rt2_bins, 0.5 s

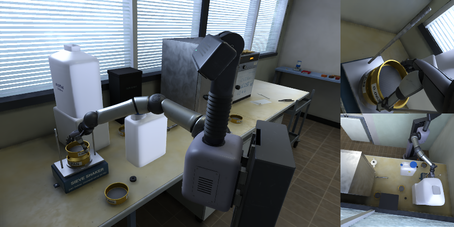R 694 -94 166, 3 0 -100, 100 -8 3, 81, tips 13 -18 99, 18 95 100, 3 95 102, -11 92 101. Base. Camera -13 575 769, 31 -86 -41, -93 -36 5

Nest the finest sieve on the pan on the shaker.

0 128 128 112 128 128 128 0 128 128 128 128 128 128 128 128 128 128 128 128 128 128 128
